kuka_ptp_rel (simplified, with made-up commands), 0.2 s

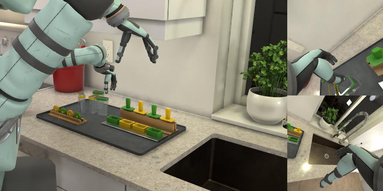R joints 141 46 -89 103 -108 97 -124, 405 14 372, 0 0 -100, 100 0 0, 81, tips 13 -10 103, 18 89 104, 3 90 105. L joints 6 82 8 100 80 -98 92, 429 586 119, 0 0 -100, -62 -78 0, 46, tips 13 -10 105, 18 -69 105, 4 -68 105. Torso joints 290. Base. Camera 174 -921 563, 25 92 -29, 97 -26 2

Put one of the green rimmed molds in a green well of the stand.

R: PTP_REL {A1 -0.06, A2 -0.03, A3 -0.03, A4 -0.10, A5 -0.01, A6 -0.04, A7 -0.06}
L: PTP_REL {A1 -5.61, A2 0.98, A3 4.03, A4 3.56, A5 0.96, A6 -0.85, A7 3.50}
L: GRIP(45.9)
